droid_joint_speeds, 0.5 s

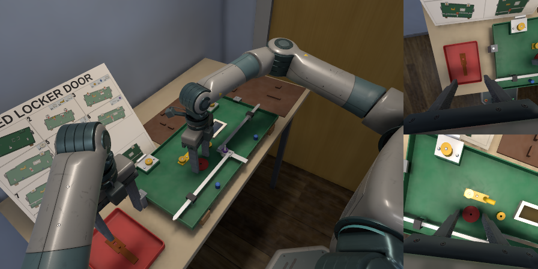R joints 100 6 -93 90 -80 88 -112, 566 80 20, -1 0 -100, 26 -97 0, 68. L joints 122 63 -104 108 108 -99 49, 525 399 128, 0 0 -100, 9 -100 0, 80. Torso joints 548. Camera 166 491 686, 50 -53 -69, -76 -65 -5

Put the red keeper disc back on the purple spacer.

[-0.01, 0.00, -0.01, 0.00, -0.01, 0.00, 0.00, 0.78, 0.00, 0.00, 0.00, 0.00, 0.00, 0.00, 0.00, 0.38, 0.000]
